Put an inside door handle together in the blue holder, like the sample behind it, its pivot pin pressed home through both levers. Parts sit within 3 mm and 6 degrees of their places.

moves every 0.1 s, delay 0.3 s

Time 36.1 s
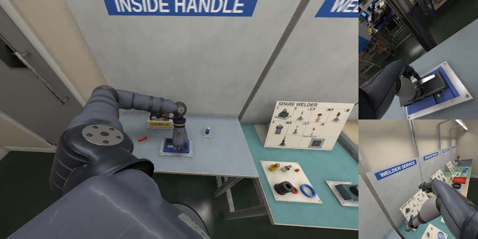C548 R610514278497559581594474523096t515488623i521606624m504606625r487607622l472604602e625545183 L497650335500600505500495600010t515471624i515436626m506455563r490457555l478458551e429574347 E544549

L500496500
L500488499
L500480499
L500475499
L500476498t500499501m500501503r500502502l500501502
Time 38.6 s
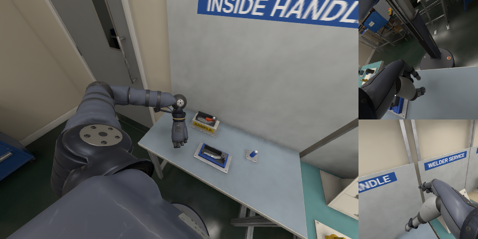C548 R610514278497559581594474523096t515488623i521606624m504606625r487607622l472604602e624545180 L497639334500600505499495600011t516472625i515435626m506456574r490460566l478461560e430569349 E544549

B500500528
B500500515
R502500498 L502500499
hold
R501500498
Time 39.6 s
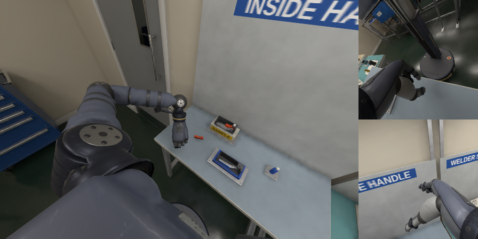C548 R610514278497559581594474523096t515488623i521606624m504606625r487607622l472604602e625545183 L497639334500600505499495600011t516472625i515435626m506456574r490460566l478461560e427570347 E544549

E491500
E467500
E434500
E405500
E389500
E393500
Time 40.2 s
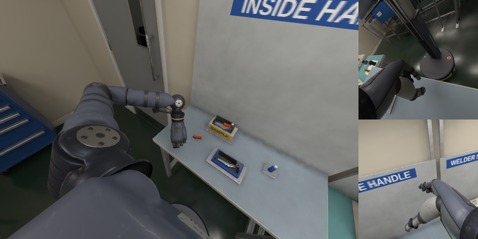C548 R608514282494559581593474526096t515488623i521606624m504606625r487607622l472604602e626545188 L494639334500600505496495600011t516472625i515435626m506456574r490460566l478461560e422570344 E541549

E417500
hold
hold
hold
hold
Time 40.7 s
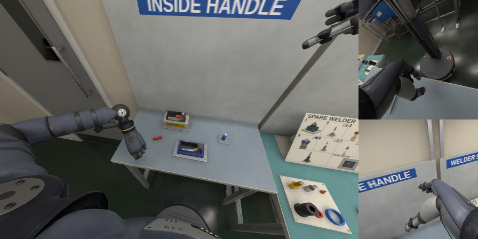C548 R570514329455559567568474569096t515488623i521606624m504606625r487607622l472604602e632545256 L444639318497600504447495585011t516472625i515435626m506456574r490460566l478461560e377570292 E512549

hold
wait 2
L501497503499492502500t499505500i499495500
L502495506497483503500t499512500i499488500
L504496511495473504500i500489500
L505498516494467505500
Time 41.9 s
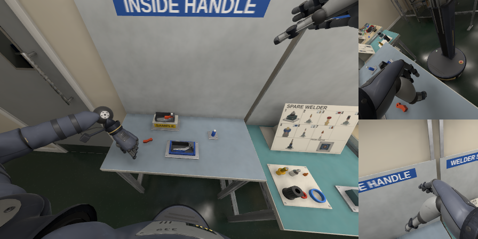C548 R562514334450559563562474574096t515488623i521606624m504606625r487607622l472604602e630545266 L440638319489599491410494543029t515483625i515423626m506456574r490460566l478461560e373570282 E507549

L503504519495464497500
L503504519496464494500e494493490
L503504518496464492500
L502505518496464490500
L502507517497464489500
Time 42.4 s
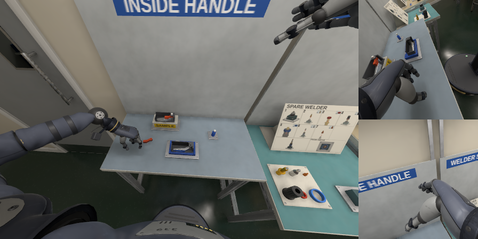C548 R562514334450559563562474574096t515488623i521606624m504606625r487607622l472604602e630545267 L442639329501597476403496478029t515483625i515423626m506456574r490460566l478461560e371569279 E507549

L502507516498464488500
L502507514498466488500
L501506510499474491500
L502504506500484494500
L502504504500489496500
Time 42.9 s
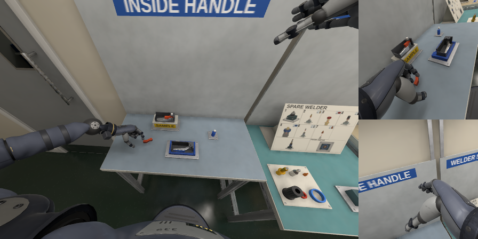C548 R562514334450559563562474574096t515488623i521606624m504606625r487607622l472604602e630545266 L445642339535592481438507422029t515483625i515423626m506456574r490460566l478461560e369567273 E507549

L501504504500490497500
L501503504500490497500
L502502504500490496500
L502503503500489496500
L501505504500488496500
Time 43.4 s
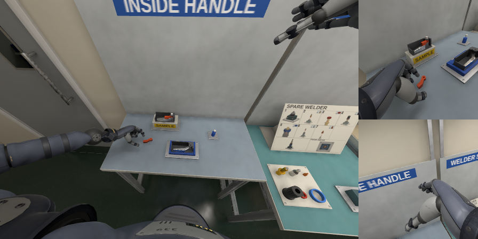C548 R562514334450559563562474574096t515488623i521606624m504606625r487607622l472604602e630545266 L446644343549587493467511406029t515483625i515423626m506456574r490460566l478461560e368567272 E507549

L500506505501486496500e503526484
L501505506501486495500
L501505505501486495500
L501507504501486496500
L501509503502486497500
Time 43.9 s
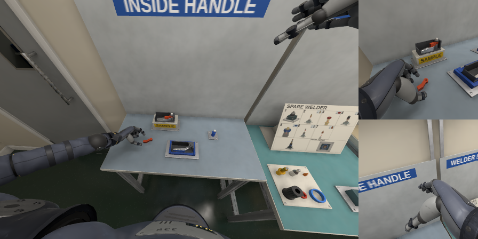C548 R562514334450559563562474574096t515488623i521606624m504606625r487607622l472604602e630545267 L448646346556583504488513402029t515483625i515423626m506456574r490460566l478461560e369575267 E507549

L500508502501489498500
hold
L500500501
hold
Lt501495500i500502500
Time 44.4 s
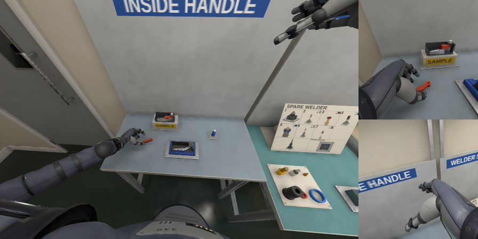C548 R562514334450559563562474574096t515488623i521606624m504606625r487607622l472604602e630545267 L448650348559579520513515402029t515483625i515423626m506456574r490460566l478461560e373592257 E507549

L500503500501500500500t501492500i500511500
L500508500
L500513499t500494500
L500515500t500497499i500504499
L500513500t500493498i501508498m500500499r500499498l501499498
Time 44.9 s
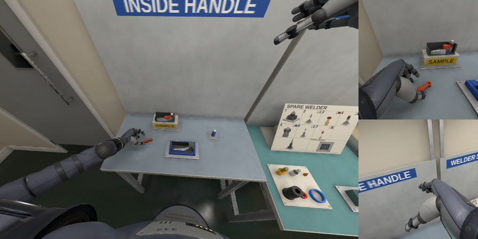C548 R562514334450559563562474574096t515488623i521606624m504606625r487607622l472604602e630545266 L448650349559578521514515402023t515479625i515426626m506456574r490460566l478461560e374593256 E507549

L500510500t500498500i500501500m499500500r500499500l501500500
L500506500m500500501
Lm500500501r500500501l500500501
Lt499501500
L500501500t499502500
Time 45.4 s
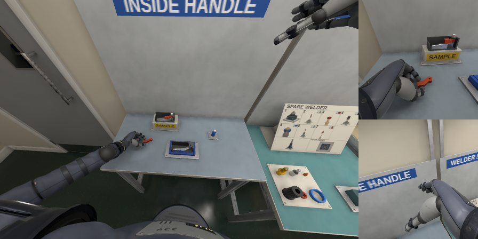C548 R562514334450559563562474574096t515488623i521606624m504606625r487607622l472604602e630545266 L448657349559578521514516402009t516471624i516438625m506456574r490459565l479461559e377597255 E507549

Lt499500500i500502500
Lt499496500i500505500
Li500506500
Lt499496500i500506500
Lt499496500i501506500
Lt499496500i501506500
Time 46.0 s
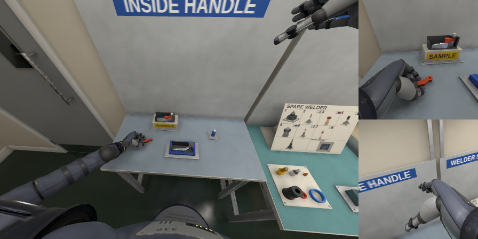C548 R562514334450559563562474574096t515488623i521606624m504606625r487607622l472604602e630545267 L448657349559578521514516402009t516470624i516437626m506456574r490459566l479461560e377597255 E507549

Lt499498499i501503499
Lt499493498i501507497m500500498r500500498l500500499
Lt500489496i502511495m500500497r500500497l500500497
Lt500488496m500500497r500500497l501500497
Lm500500497r500500497
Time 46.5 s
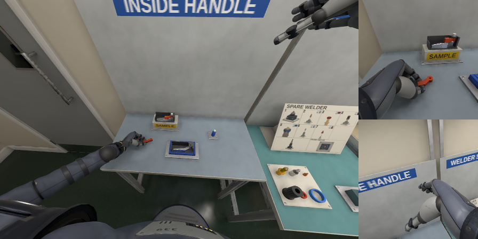C548 R562514334450559563562474574096t515488623i521606624m504606625r487607622l472604602e630545267 L448657349559578521514516402003t516468625i516443626m506456574r490459566l479461560e377597255 E507549

Lt499492498i500506498m500500497r500500497l501499498
L500499500t499495499i500504499m500500497r500500497l500500498
L500494500m500500497r500500497l500500498
L500487500t500495499m500500497r500499498l500499498
L500483500
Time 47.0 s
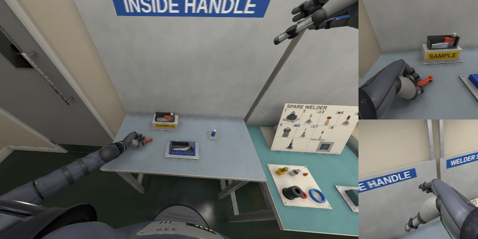C548 R562514334450559563562474574096t515488623i521606624m504606625r487607622l472604602e630545267 L448657349559578521514516402002t516467624i516444625m506456570r490460562l479460556e377597255 E507549

L500482500
L500487500
L500493500
hold
hold
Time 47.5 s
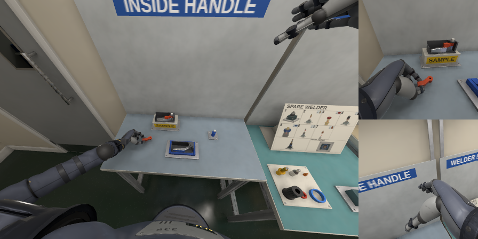C548 R562514334450559563562474574096t515488623i521606624m504606625r487607622l472604602e630545267 L448651348559578521514516402003t515467624i516443626m506456566r490459559l479459553e374594255 E507549

L510492496500501500500t502494498e498496504
L521484491499502500500e499497506
L535480486498502499500e503504506
L546480481497503499500i501506498e510514507
L552482479497503499500t501495499i501505498e516522508
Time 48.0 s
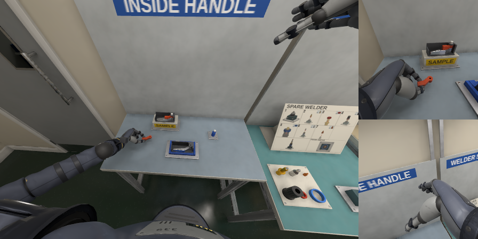C548 R562514334450559563562474574096t515488623i521606624m504606625r487607622l472604602e630545266 L450648348559578521514515402003t516467624i516443626m506456566r490459559l479459553e374592256 E507549

L553486479497503499500t501494499i501506498
L554490480497503499500t501492498i501507498m500500499r500499499l500500499
L554494481497503499500t501491497i501508497m500499498r500499498
L552501485497503500500t501492498i501507498m500499498l500499498
L547508489497503500500t500495499i500505499m500500499l500500499e537529511
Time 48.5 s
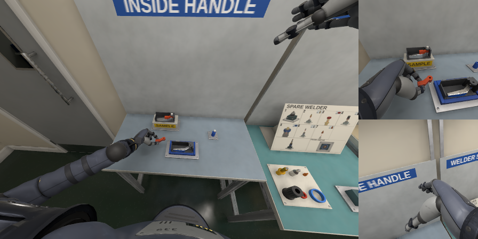C548 R562514334450559563562474574096t515488623i521606624m504606625r487607622l472604602e630545267 L473639338561578514509511401003t517467624i516443625m506456566r490459559l479459553e380601260 E507549

L534514494m500501501l500500501e527520507
L519515499i501505498r500500501
L507510501500501500500
L502504500m500500501
Lr500500501
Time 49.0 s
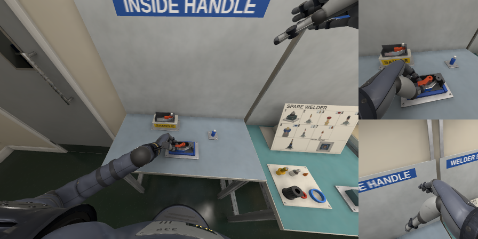C548 R562514334450559563562474574096t515488623i521606624m504606625r487607622l472604602e629545267 L498640330562578507505506400003t517467624i516443626m506456565r490458557l478459552e398617264 E507549

hold
hold
L500505501499503500500
L500509501499505500500
L500508502
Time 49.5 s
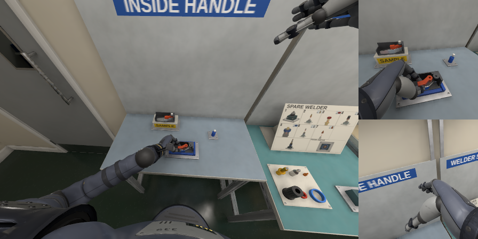C548 R562514334450559563562474574096t515488623i521606624m504606625r487607622l472604602e630545267 L500643330562578507504506400003t516467624i516443625m507456566r490458559l478459553e400618264 E507549

L503505501500501500500
L508502501
L511500502
L511500502
L510500502
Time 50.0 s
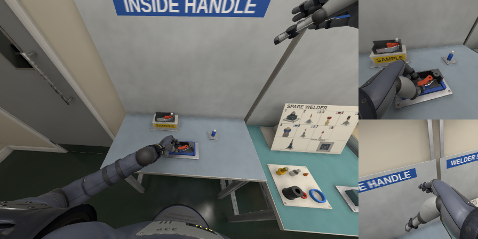C548 R562514334450559563562474574096t515488623i521606624m504606625r487607622l472604602e630545266 L501646331562579503499505400003t516467624i516443625m507456566r490458559l478459553e400617266 E507549

L508500502
L506500501
hold
hold
hold
